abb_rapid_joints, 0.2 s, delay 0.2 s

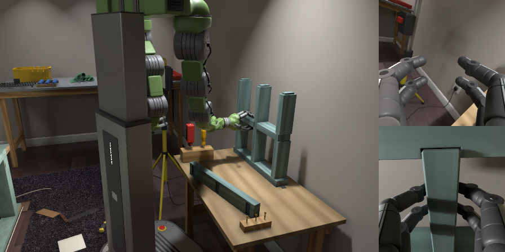R joints -35 21 3 45 57 70 96, 667 -39 254, 93 -37 0, 0 0 -100, 28, tips 18 -21 146, 18 23 146, -18 23 146, -18 -21 146. L joints 82 -51 27 82 -93 71 144, 317 376 213, 90 43 -6, 42 -84 33, 46, tips 18 31 147, 18 -31 146, -18 -31 146, -18 31 147. Torso joints 689. Base. Camera -623 -1039 743, 60 73 -31, 77 -64 1
T_ROB_R: MoveAbsJ [-35.4,20.8,3.3,44.7,57.3,70.0,95.6], vmax, fine, tool0;
T_ROB_R: g_MoveTo 28.2;
T_ROB_R: Set_thumb [18.5,-21.4,145.6];
T_ROB_R: Set_index [18.4,22.8,146.1];
T_ROB_R: Set_middle [-18.4,22.8,145.9];
T_ROB_R: Set_ring [-18.4,-21.5,145.7];
T_ROB_L: MoveAbsJ [82.2,-51.2,26.7,82.3,-93.5,71.0,144.0], vmax, fine, tool0;
T_ROB_L: g_MoveTo 46.2;
T_ROB_L: Set_thumb [18.4,31.2,146.9];
T_ROB_L: Set_index [18.4,-31.0,146.1];
T_ROB_L: Set_middle [-18.4,-31.0,146.1];
T_ROB_L: Set_ring [-18.4,31.2,146.9];
Set_torso [688.8];
Set_base [0.0,0.0,0.0];

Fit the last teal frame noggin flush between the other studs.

T_ROB_R: MoveAbsJ [-34.8,21.8,2.8,43.7,57.1,69.3,96.5], vmax, fine, tool0;
T_ROB_R: g_MoveTo 31.4;
T_ROB_R: Set_thumb [18.4,-23.7,145.9];
T_ROB_R: Set_index [18.4,24.0,146.3];
T_ROB_R: Set_middle [-18.4,24.7,146.3];
T_ROB_R: Set_ring [-18.4,-22.7,145.9];
T_ROB_L: MoveAbsJ [82.3,-51.2,26.6,82.3,-93.5,71.1,144.0], vmax, fine, tool0;
T_ROB_L: g_MoveTo 46.4;
T_ROB_L: Set_index [18.4,-31.3,146.1];
T_ROB_L: Set_middle [-18.4,-31.3,146.1];
T_ROB_L: Set_ring [-18.4,31.1,146.9];
Set_base [0.2,0.0,0.0];
